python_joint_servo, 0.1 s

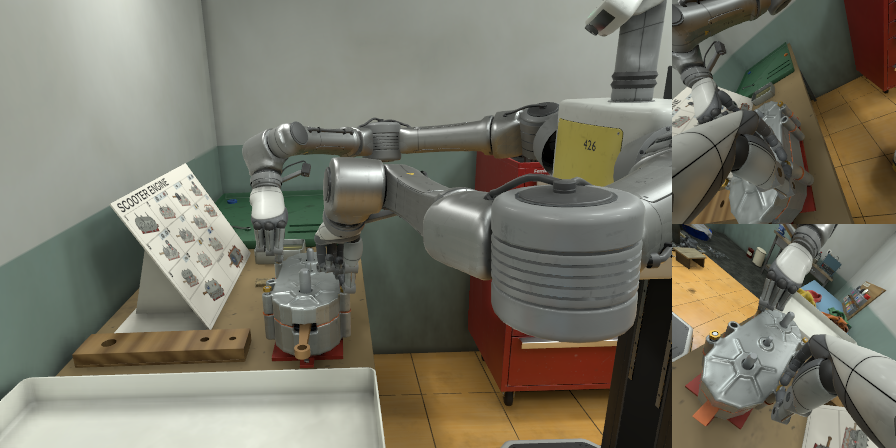R joints 75 43 -59 84 107 -71 -43, 684 -71 895, 0 -2 -100, -9 100 -2, 0, tips 18 38 123, 19 62 123, 7 47 76, -11 44 67. L joints 72 61 -69 127 81 -52 10, 550 75 894, 0 1 -100, -30 95 1, 0, tips 18 -39 122, 19 -64 123, 7 -47 75, -10 -44 67. Torso joints 611. Base. Camera 546 822 1243, 2 -96 -30, -100 -1 -4
right.servo_j([1.314, 0.745, -1.030, 1.473, 1.876, -1.247, -0.744])
right.gripper.move(0.000)
right.move_thumb(0.018, 0.038, 0.123)
right.move_index(0.019, 0.062, 0.123)
right.move_middle(0.007, 0.047, 0.076)
right.move_ring(-0.011, 0.044, 0.067)
left.servo_j([1.262, 1.060, -1.200, 2.209, 1.422, -0.900, 0.169])
left.gripper.move(0.000)
left.move_thumb(0.018, -0.039, 0.122)
left.move_index(0.019, -0.064, 0.123)
left.move_middle(0.007, -0.047, 0.075)
left.move_ring(-0.010, -0.044, 0.067)
torso.move(0.611)
base.move(0.000, 0.000, 0.000)

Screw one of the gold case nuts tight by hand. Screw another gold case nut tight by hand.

right.servo_j([1.292, 0.855, -1.136, 1.725, 1.567, -0.980, -0.109])
right.move_thumb(0.019, 0.047, 0.119)
right.move_index(0.020, 0.055, 0.120)
right.move_middle(0.007, 0.047, 0.073)
right.move_ring(-0.011, 0.044, 0.064)
left.servo_j([1.293, 0.989, -1.147, 2.016, 1.868, -1.024, -0.534])
left.move_thumb(0.018, -0.045, 0.121)
left.move_index(0.019, -0.058, 0.121)
left.move_middle(0.007, -0.047, 0.074)
left.move_ring(-0.010, -0.045, 0.066)
torso.move(0.614)
base.move(0.000, 0.000, 0.001)
